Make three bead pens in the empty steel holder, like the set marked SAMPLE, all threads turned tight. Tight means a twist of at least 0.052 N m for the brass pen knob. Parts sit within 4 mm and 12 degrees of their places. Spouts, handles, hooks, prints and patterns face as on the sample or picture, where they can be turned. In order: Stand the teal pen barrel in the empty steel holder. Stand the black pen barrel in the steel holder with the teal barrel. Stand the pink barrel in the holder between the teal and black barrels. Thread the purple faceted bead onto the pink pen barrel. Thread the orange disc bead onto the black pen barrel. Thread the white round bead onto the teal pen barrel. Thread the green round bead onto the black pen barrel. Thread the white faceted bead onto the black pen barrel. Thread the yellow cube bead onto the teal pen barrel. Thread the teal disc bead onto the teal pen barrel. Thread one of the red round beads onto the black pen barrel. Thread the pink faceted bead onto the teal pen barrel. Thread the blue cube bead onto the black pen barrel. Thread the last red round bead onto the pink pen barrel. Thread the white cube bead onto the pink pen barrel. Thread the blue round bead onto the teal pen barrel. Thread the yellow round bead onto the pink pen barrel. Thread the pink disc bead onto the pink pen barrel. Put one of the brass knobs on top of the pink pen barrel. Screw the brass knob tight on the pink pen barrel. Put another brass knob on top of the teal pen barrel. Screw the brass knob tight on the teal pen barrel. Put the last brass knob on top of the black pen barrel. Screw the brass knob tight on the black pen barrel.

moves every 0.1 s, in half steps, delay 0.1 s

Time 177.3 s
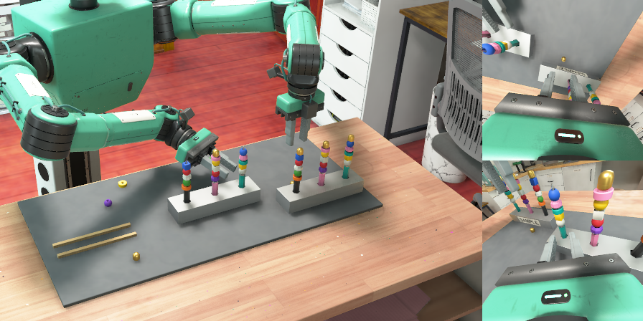C533 R502740609581530450447500415027e404691568 L540726617499600500582501557032e539677711

L496586499498486499500
L497568501498488499500
L497546501500492500500
L496528502500494500500
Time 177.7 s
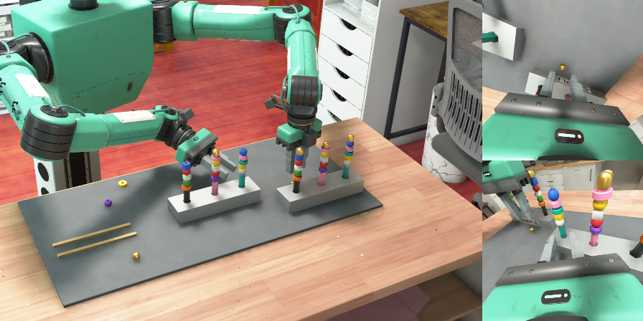C533 R502740609581530450447500415027e404691568 L541745617499600500575501566032e541686712

L497514501
hold
L497500501
hold
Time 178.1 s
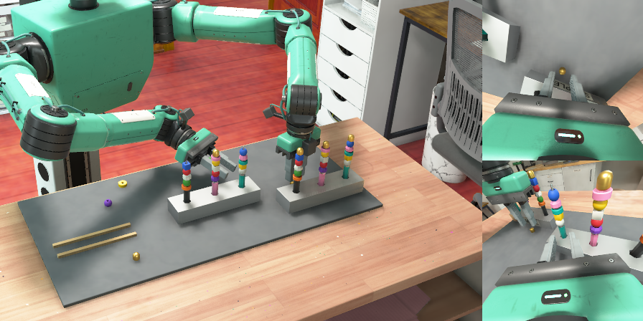C533 R502740609581530450447500415027e404691568 L541749617499600500573501568032e541688712

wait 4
R497498501 L496496499
hold
hold
R497498501
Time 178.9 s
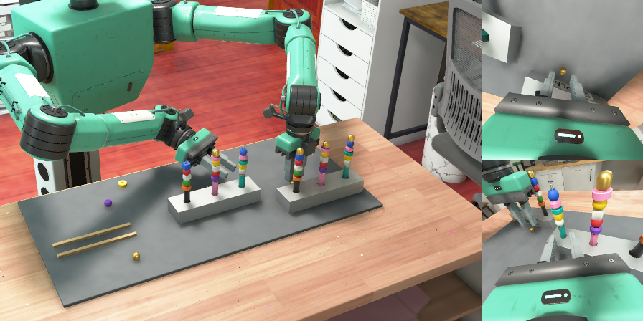C533 R502740609581530450447500415027e404691568 L540749617499600500573501568032e541688711

hold
R497498501 L497500501500500500497
L497510501
L496520502500500500497
L498526503
L498526503
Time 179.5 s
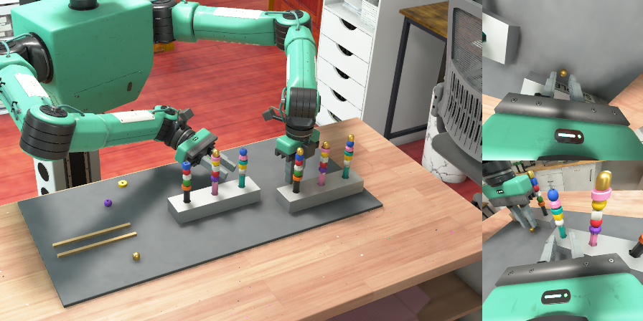C533 R502740609581530450447500415027e404691568 L540752617499600500573501568026e541689711

L497520501
L497512501
hold
L499500502
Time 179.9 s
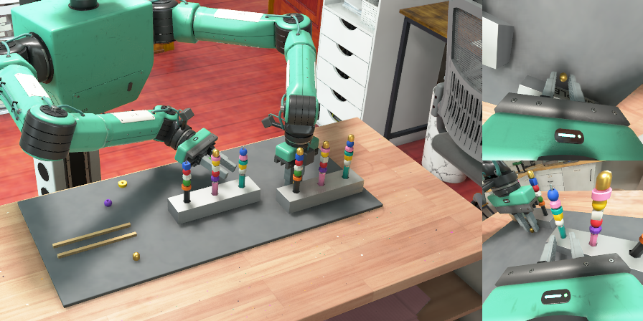C533 R502740609581530450447500415027e404691568 L540756617499600500573501568026e541691711

L499498502500500500497
hold
L497498501500500500497
hold
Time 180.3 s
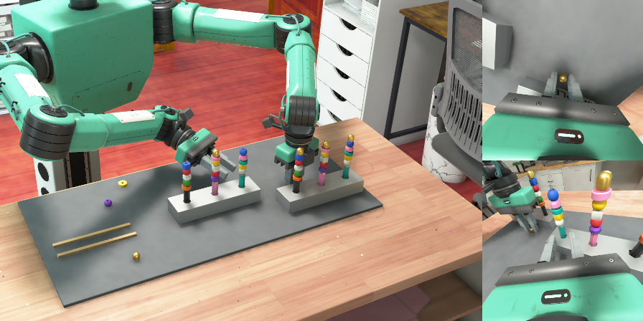C533 R502740609581530450447500415027e404691568 L540757617499600500573501568023e541692711

L497498501500500500497
hold
L497498501499500497497
hold
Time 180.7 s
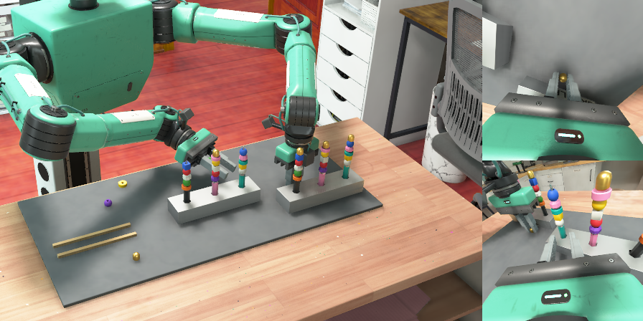C533 R502740609581530450447500415027e404691568 L540757617498600500573501568017e541692711

L497498501500500500497
hold
L497498501500500500497
L498498503500500500497
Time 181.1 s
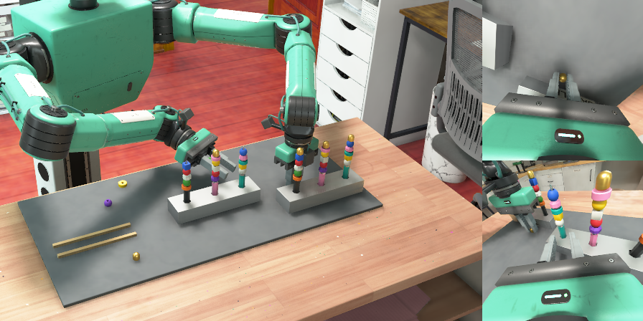C533 R502740609581530450447500415027e404691568 L540757617499600500573501568015e541692711

L498498503500500500497
L497498501500500500497
L497498501500500500497
L497496501
L499484502500500500497
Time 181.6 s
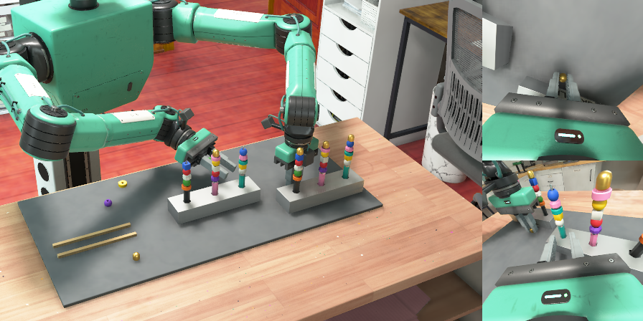C533 R502740609581530450447500415027e404691568 L540757617499600500573501568015e541692711

L497466501
L494440501500498500500
L490420498500492500500
L479420492500482500500e490456490
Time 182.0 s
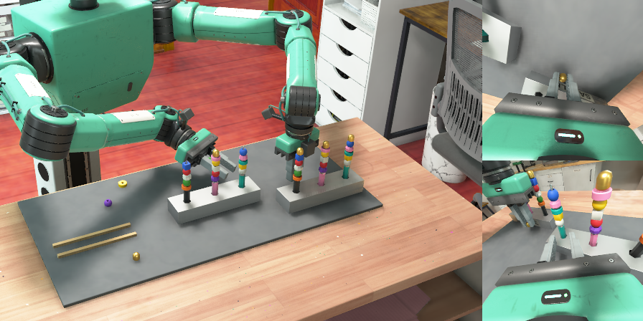C533 R502740609581530450447500415027e404691568 L540748617499600500573501569015e541689711

L465430488500472500500e487458484
L459442486500466500500e488472479
L457452485500464500500
L457458485500464500500
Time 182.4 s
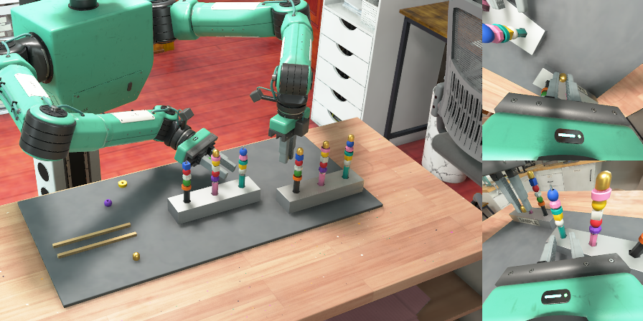C533 R502740609581530450447500415027e404691568 L533734614499600500556501583015e539680709

L460458484500464500500
L460458484500466500500
L457456485500466500500
L457456485500464500500
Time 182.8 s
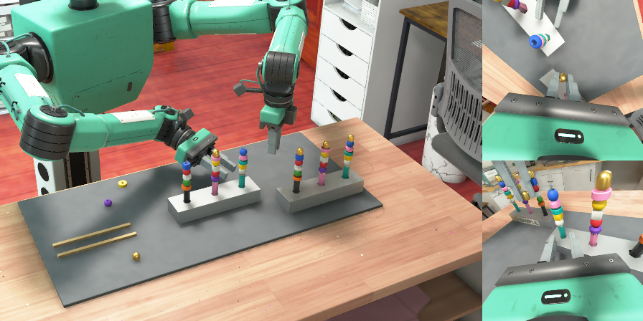C533 R502740609581530450447500415027e404691568 L524725611499600500533501594015e536675705

L457456485500464500500
L459458486499464502500
L457462485500466500500
L459470486500470500500
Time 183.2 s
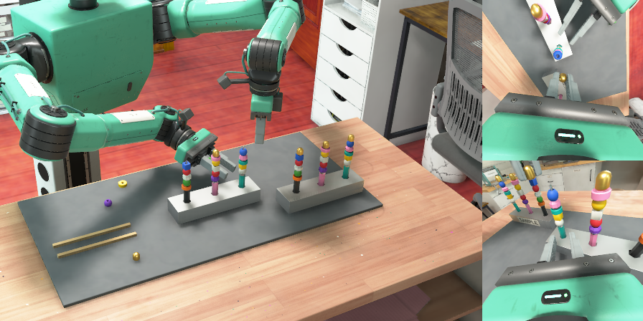C533 R502740609581530450447500415027e404691568 L515716607498600499506501600015e532670701

L463478487500474500500
L472486491500480500500e486486485
L479492495500486500500
L487496498498492499500
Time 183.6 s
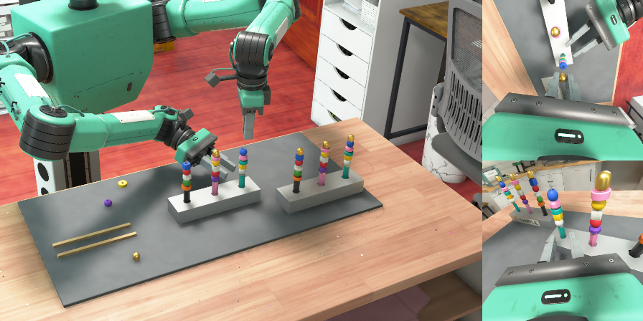C533 R502740608581530450447501415027e404691568 L509712604499600499488501599015e529665697

L493498500498492499500
L496498502499470502500
L496498502499444502500
L498496503500420500500
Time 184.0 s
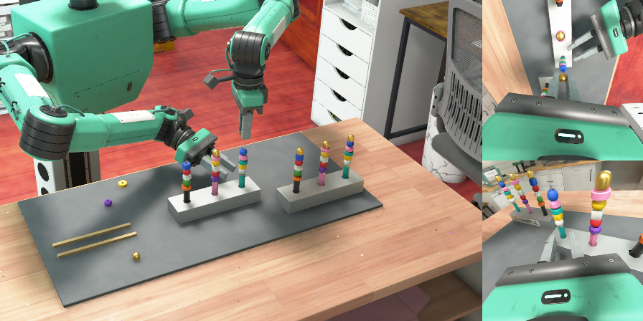C533 R502740608581530450447500415027e404691568 L507712604499600498471501596015e528664697

L498496503500402500500
L498498503500394500500e490478500
L498500503500394500500
L496498502500392500500
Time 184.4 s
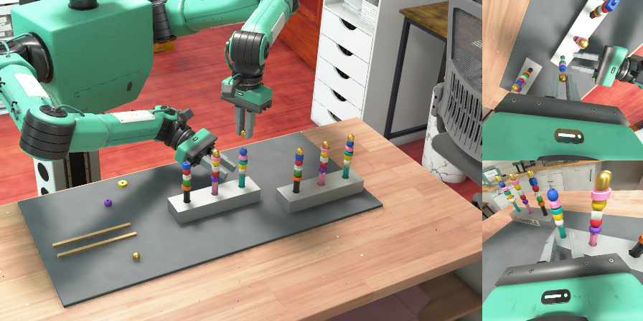C533 R502740608581530450447500415027e404691568 L507712604500600498415501553015e527661697

L496498502500392500500
L496498502497392501500e487476498
L496498502498392499500
L496496502500392500500
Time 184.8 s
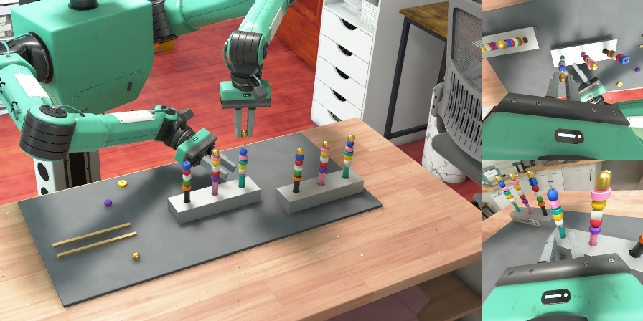C533 R502740608581530450447500415027e404691568 L507712604501600498403500476015e525655698

L496498502500392500500
L499498502500392500500
L497498501499394502500e480476494
L497498501500394500500
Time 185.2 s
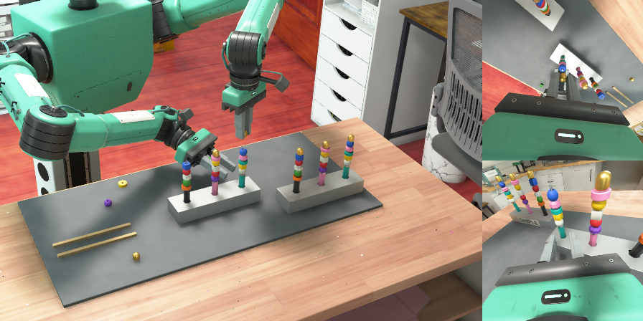C533 R502740608581530450447501415027e404691568 L507712604501600499450500413015e521650698

L497498501500392500500
L497498501500392500500
L497498501500394500500
L499498502500392500500
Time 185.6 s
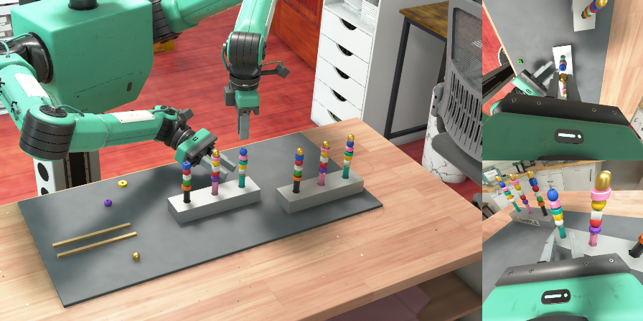C533 R502740608581530450447501415027e404691568 L506712604501600500527500404015e517645697

L499498502500394500500
L499498502500410500500e475478490
L499498502500430500500
L499496502500460500500
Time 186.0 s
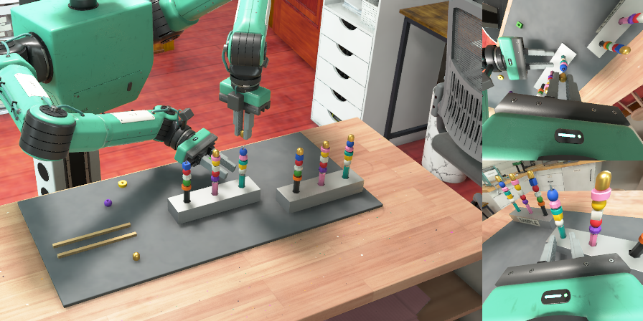C533 R502740608581530450447500415027e404691568 L506712604500600501584500445015e512639696

L499498502500486500500
hold
hold
hold
hold
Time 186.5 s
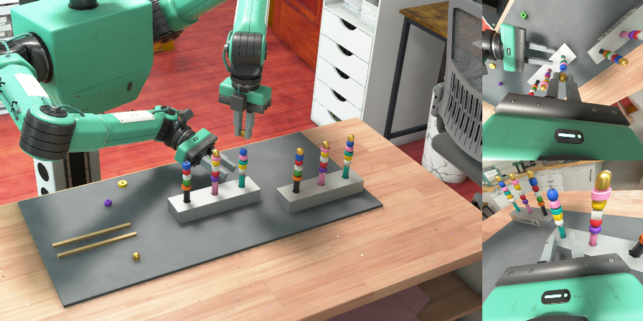C533 R502740608581530450447501415027e404691568 L506712604500600501590500455015e510638696

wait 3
L498510503
L498522503
L499528502
L499526502
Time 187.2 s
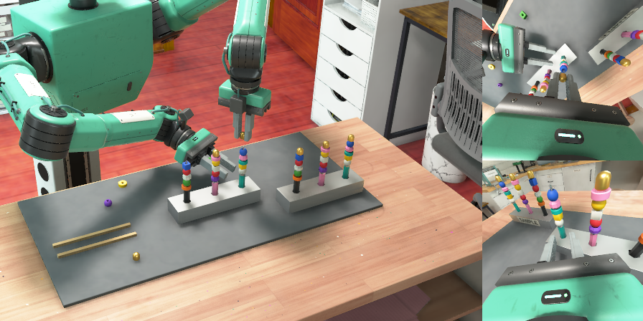C533 R502740608581530450447501415027e404691568 L506715604500600501589500455015e511638695

L499524502
L499518502
L498512503
L498506503498504499500
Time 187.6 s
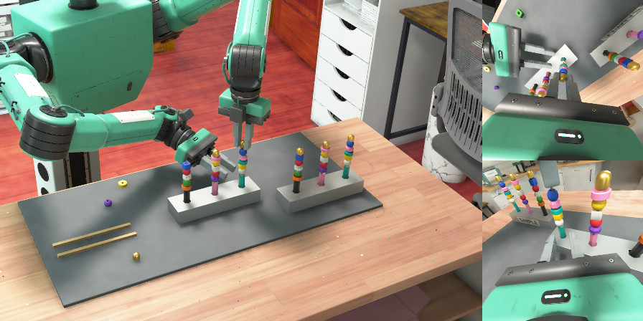C533 R502740608581530450447501415027e404691568 L506720603500600501589500455015e512640694

L498504503500528500500
L498506503500556500500
L498506503500584500500
L498504503502602501500
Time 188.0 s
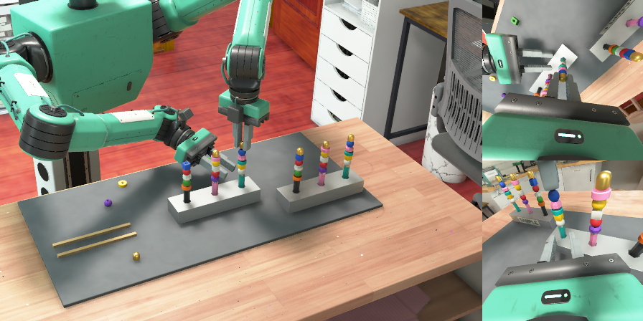C533 R501740609581530450447501415027e404691568 L506720604501600500579499438015e513642695

L499504504502610501500
L499504504500612500500
L498504506500612500500
L498504506500612500500e519530501
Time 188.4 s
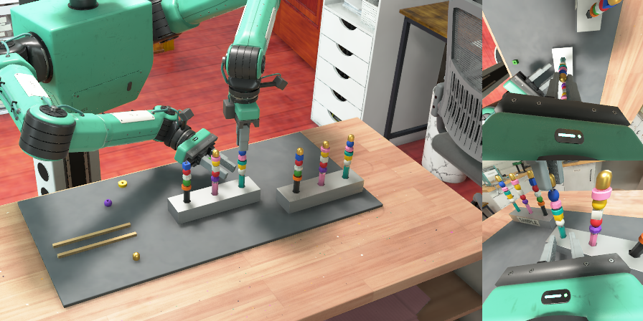C533 R502740608581530450447501415027e404691568 L506720604501600500512500401015e519648696

L499504504500610500500
L501504503500612500500
L501504503500612500500
L502504504500610500500
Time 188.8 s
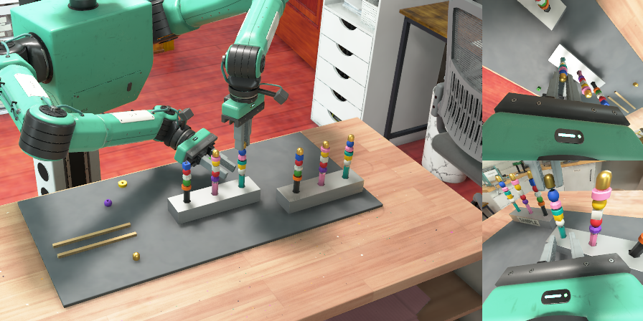C533 R501740609581530450447501415027e404691568 L506720604501600499435500424015e523654697

L501504503500612500500e516528499
L501504503500612500500
L501504503500612500500
L502504501500612500500
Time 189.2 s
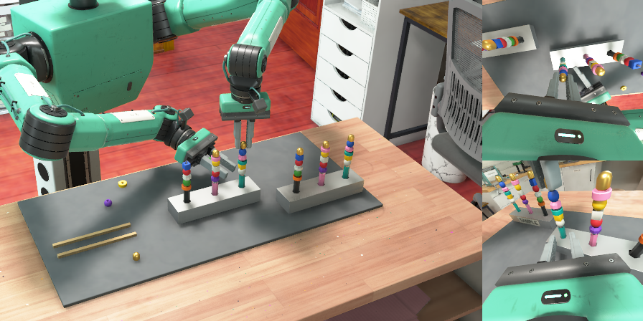C533 R502740609581530450447500415027e404691568 L507720605501600498400500495015e526659698

L500504500500612500500
L500504500500612500500e506524495
L500504500500612500500
L500504500501610498500
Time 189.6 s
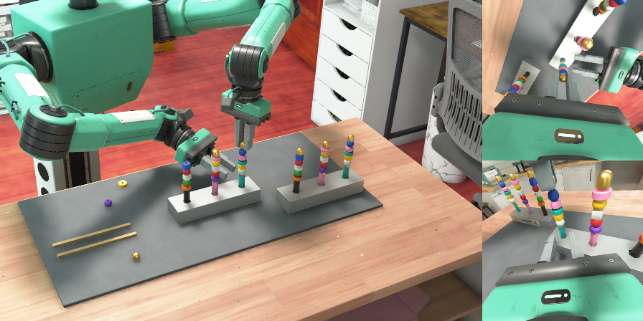C533 R502740609581530450447500415027e404691568 L507720604499600498429501570015e529664697

L500504500501612498500
L498504499500612500500
L498504499500610500500e501520491
L498504499501612498500
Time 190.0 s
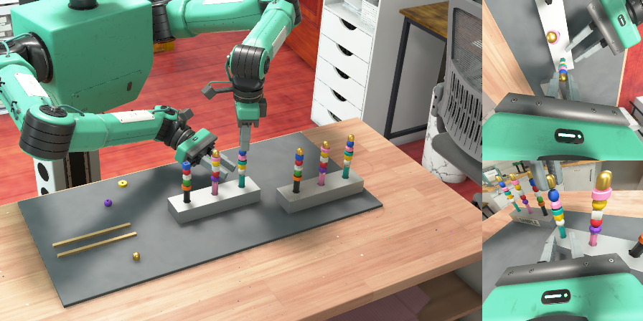C533 R502740609581530450447500415027e404691568 L507720604499600499502501600015e530669696

L497504501501612498500
L497504501500612500500
L499504502500610500500
L499504502500608500500e500514493
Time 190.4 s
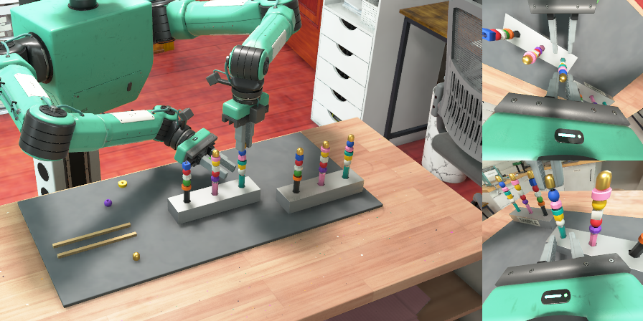C533 R502740609581530450447501415027e404691568 L507720604499600500575501566015e530672695

L497504501500596500500
L497504501501574498500
L499504502501542498500
L499504502500516500500
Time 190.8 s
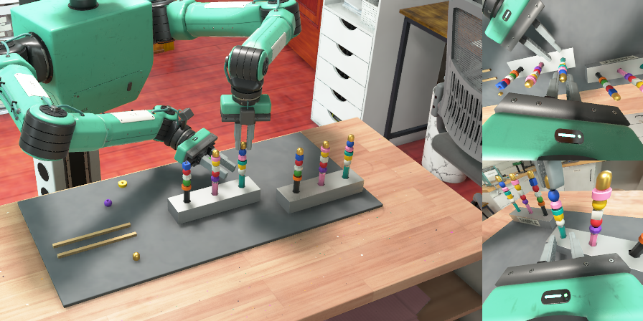C533 R502740609581530450447500415027e404691568 L507720603500600501600500504015e530674694

hold
L499504502500500500497
R500500500 L499504502500496500507
R509502494 L499502502500472500500
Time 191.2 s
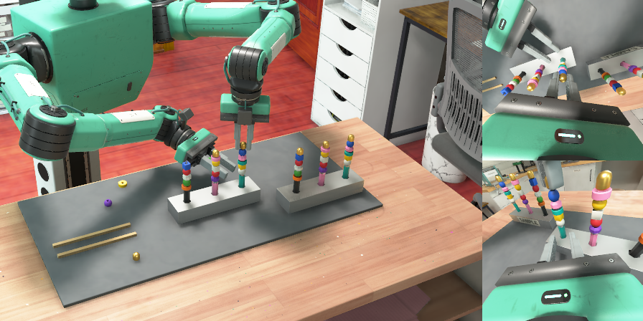C533 R502740609581530450447500415027e404691568 L507720603500600501600500497015e530675694

R518506488 L499502502500444500500
R527510485 L498496503498416499500
R530512484 L498496503498398499500e498486503
R525508485 L499496504499392502500
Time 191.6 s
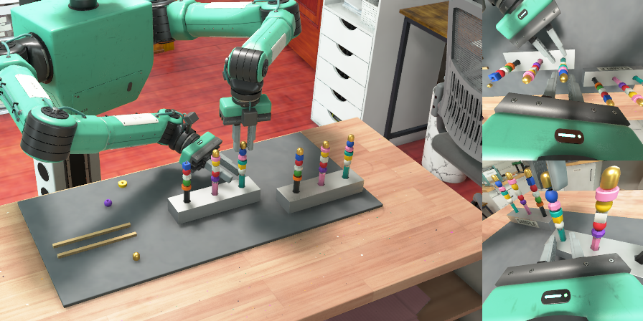C533 R506742606581530450447501415027e405692568 L507721603499600501594500535022e530674694

R517506490 L498496503499390502500
R509502494 L498498503500390500500
R504500498500500500473 L497498501500390500500e494484501
L497498501499390502500
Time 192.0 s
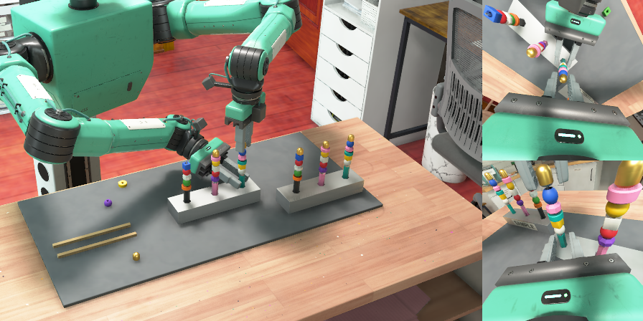C533 R510743603581530450447500415027e406693568 L507721604499600500539501592022e530671695

L499496502500390500500
L501496503500390500500
L498496503498388499500e493480503
L498498503498390499500
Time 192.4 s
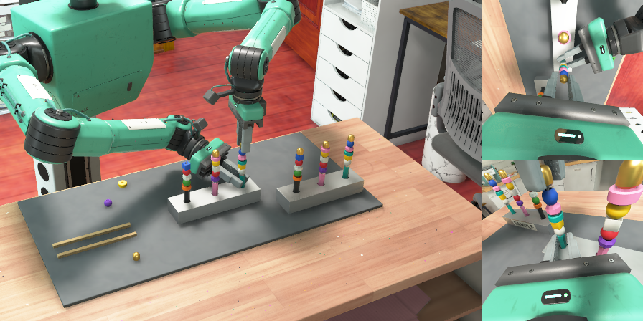C533 R510743603581530450447501415014e406693568 L507720604499600499459501591022e529667696

L499498502499390502500
L499498502499390502500e490480498
L499496502500390500500
L498496503500390500500
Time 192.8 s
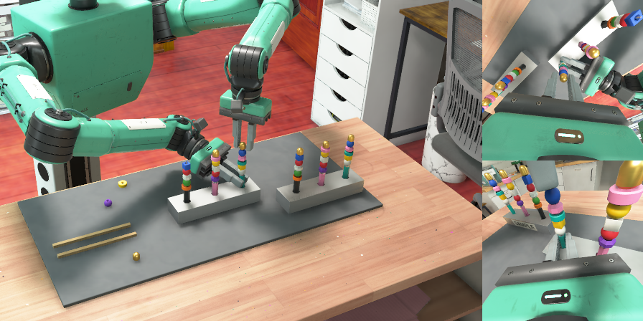C533 R510743603581530450447501415013e406693568 L507720604500600498405500532022e527662697

L499496502500390500500
L498498503500388500500e485476494
L498498503500390500500
L498498503500390500500
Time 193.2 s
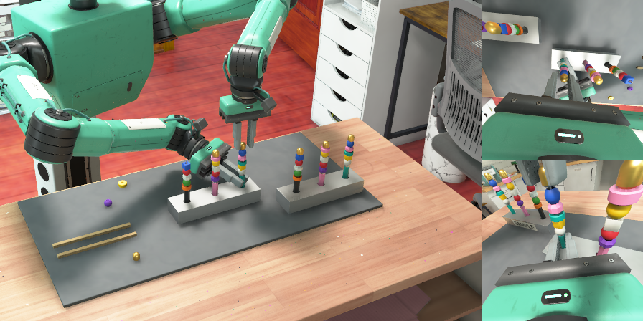C533 R510743603581530450447501415013e406693568 L507720604501600499412500453022e525656697

L499498502500390500500
L499498502500390500500
L499498502500390500500e477472491
L496498502500390500500
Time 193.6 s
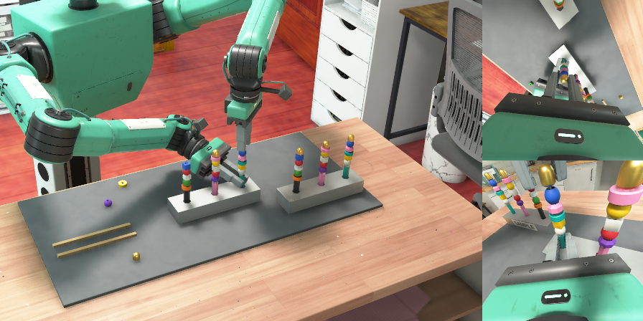C533 R510743603581530450447500415013e406693568 L507720604501600500474500403022e521651697

L496496502500390500500
L496498502500390500500
L499498502500392500497
L497498501500406500500
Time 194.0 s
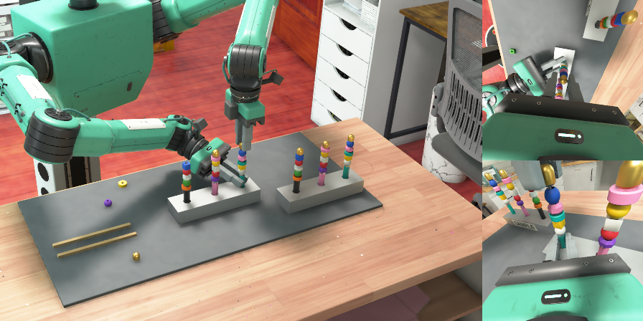C533 R510743603581530450447501415013e406693568 L507720604501600500553500415022e516645696

L497498501500428500500
L497498501500460500500
L499500502500486500500
hold
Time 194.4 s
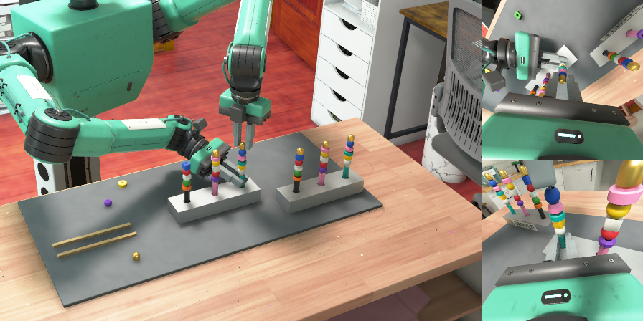C533 R510743603581530450447501415013e406693568 L507720604500600501589500455019e513641695

L498498503500500500481
hold
hold
hold
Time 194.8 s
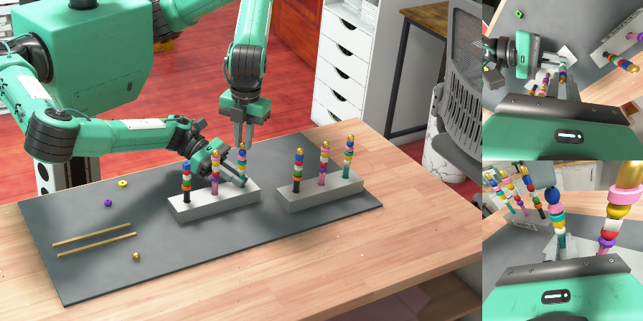C533 R510743603581530450447501415013e406693568 L507720604500600501590500456015e513641695

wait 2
L499498502500530500500
L499498502500560500500
L499500502500584500500
L499500502500600500500
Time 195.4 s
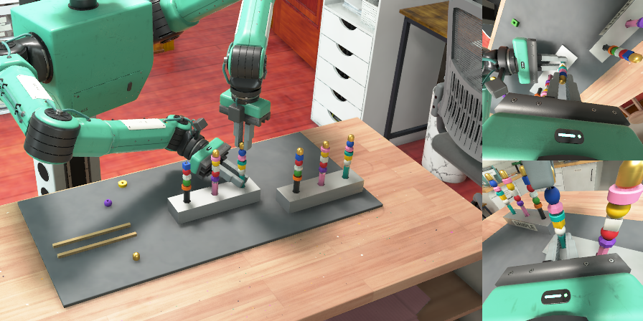C533 R510743603581530450447501415013e406694568 L507720604500600501578500437015e514643695

L499500502500610500500e520528499
L498500503498612499500
L496500502498610499500
L496502502500610500500
